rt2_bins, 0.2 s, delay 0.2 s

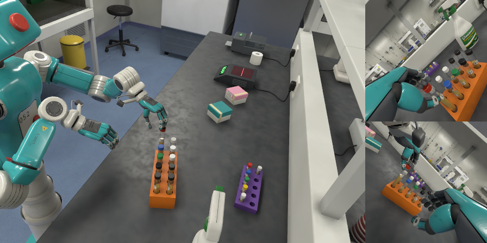R 376 -79 183, 27 22 -94, 96 0 28, 25, tips 10 13 82, 13 48 82, 3 48 83, -8 48 81, -18 50 72. L 482 20 179, 23 -27 -94, -95 16 -28, 26, tips 10 -13 82, 14 -48 83, 2 -49 82, -8 -50 80, -19 -49 72. Camera 603 -571 684, -6 78 -62, 98 15 11

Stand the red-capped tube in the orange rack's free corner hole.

0 129 128 128 128 128 128 157 128 128 128 128 128 128 128 128 128 128 128 128 128 128 128 129 129 117 128 128 128 153 128 128 128 128 128 128 128 129 128 128 128 128 128 128 128
